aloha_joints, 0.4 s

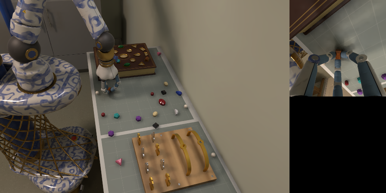R joints -55 24 -53 137 36 33 15, 366 38 24, 0 0 -100, 73 -68 0, 13, tips 0 -14 146, 14 9 146, -11 6 146. Torso joints 521. Base. Camera 545 -653 711, -1 70 -72, 99 8 7
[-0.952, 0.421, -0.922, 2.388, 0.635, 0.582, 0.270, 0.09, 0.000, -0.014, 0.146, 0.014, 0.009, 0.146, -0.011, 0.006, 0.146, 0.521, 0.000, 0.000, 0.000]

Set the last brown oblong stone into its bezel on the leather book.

[-1.148, 0.342, -1.048, 2.299, 0.460, 0.717, 0.356, 0.00, 0.000, -0.009, 0.144, 0.008, 0.004, 0.143, -0.006, 0.003, 0.144, 0.521, 0.000, 0.000, 0.000]
